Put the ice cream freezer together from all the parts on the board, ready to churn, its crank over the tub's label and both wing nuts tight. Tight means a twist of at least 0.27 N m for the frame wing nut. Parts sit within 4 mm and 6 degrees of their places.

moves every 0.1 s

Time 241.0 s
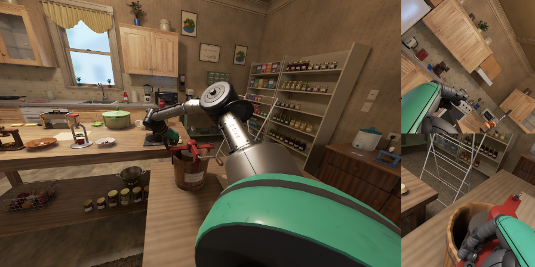C520 R463582418482594529583499556015t500532623i524559625m508565627r490541564l479539558e514515341 L360536236456491589586526545096t515512623i521394624m504394625r487393622l472396602e454615195 E440518

R499501500500499500500t512479502i501525501m499515499r500500502
R499500500500498500500t510473502i499523501m499519499l500500502
R498498501500498500500t510474501i499519499m499518498
R499496501500497500500t507487500m499513499r500500501
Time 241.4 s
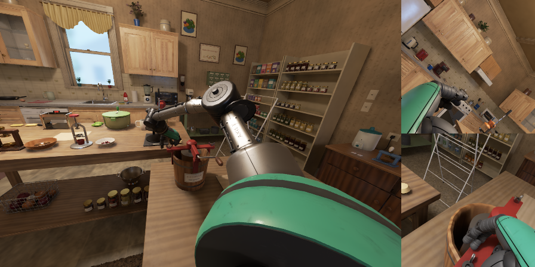C520 R463581418481594529581499558066t511505624i523587626m507586626r490541566l478539560e515515341 L360536236456491589586526545096t515512623i521394624m504394625r487393622l472396602e454616195 E440518

R499490501500496500500t505496500m499506499
R499481499500494499500
R500471496501492497500t501501500
R503465491503489494500t500501500
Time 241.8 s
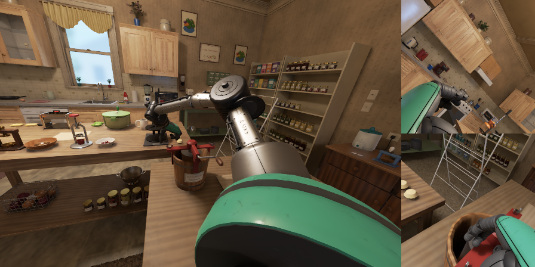C520 R463571417481594528575496566071t515504625i523589625m506589625r490540566l478539560e520511340 L360536236456491589586526545096t515512623i521394624m504394625r487393622l472396602e454615195 E440518

R505466486504487492500
R507473481504485492500
R508481479503484493500
R509489478503483493500
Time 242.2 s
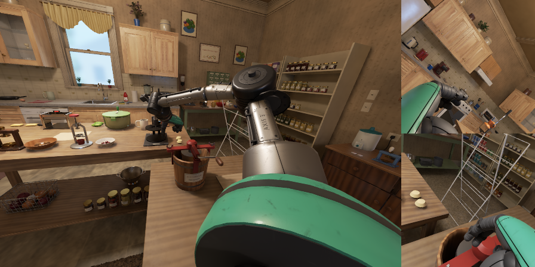C520 R467560409484594529558485580071t515504625i523589625m506589625r490540566l478539560e531505336 L360536236456491589586526545096t515512623i521394624m504394625r487393622l472396602e454616195 E440518

R510493477502483493500e539493489
R510495476502483493500e538495488
R509494477502483493500e537498488
R508495479502484494500e535500488
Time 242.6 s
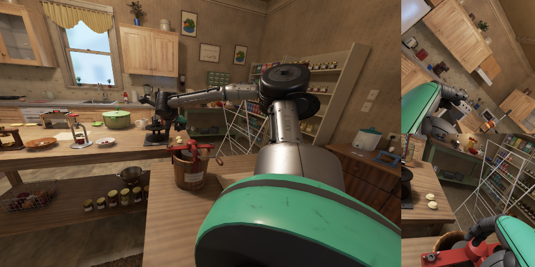C520 R472557399486595529535477591071t515504625i523589625m506589625r490540566l478539560e545503333 L360536236456491589586526545096t515512623i521394624m504394625r487393622l472396602e454615195 E440518

R506496482502486495500
R505498486502490496500
R503499491501493497500
R500500496
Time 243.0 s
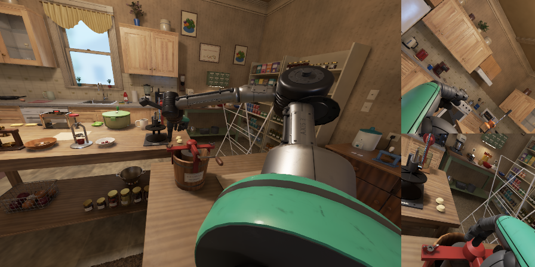C520 R474555394487595530521473594071t515504625i523589625m506589625r490540566l478539560e554504330 L360536236456491589586526545096t515512623i521394624m504394625r487393622l472396602e453615195 E440518

hold
hold
hold
hold
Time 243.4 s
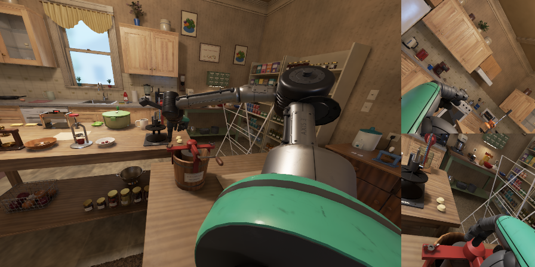C520 R474555393487595529521474594071t515504625i523589625m506589625r490540566l478539560e554504329 L360536236456491589586526545096t515512623i521394624m504394625r487393622l472396602e454615195 E440518

hold
hold
R498501500
hold
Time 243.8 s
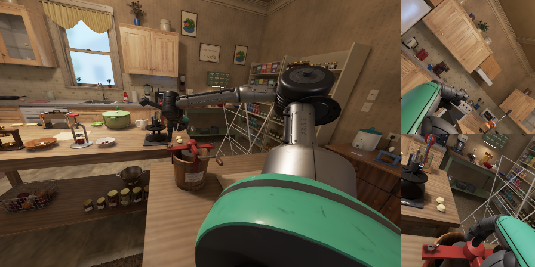C520 R474555393487595529521474594071t515504625i523589625m506589625r490540566l478539560e554504329 L360536236456491589586526545096t515512623i521394624m504394625r487393622l472396602e454615195 E440518

hold
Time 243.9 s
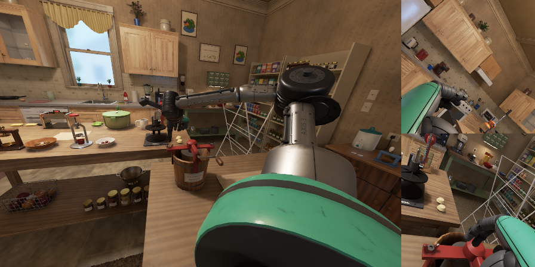C520 R474555393487595529521474594071t515504625i523589625m506589625r490540566l478539560e554504329 L360536236456491589586526545096t515512623i521394624m504394625r487393622l472396602e454615195 E440518

R499501501
done
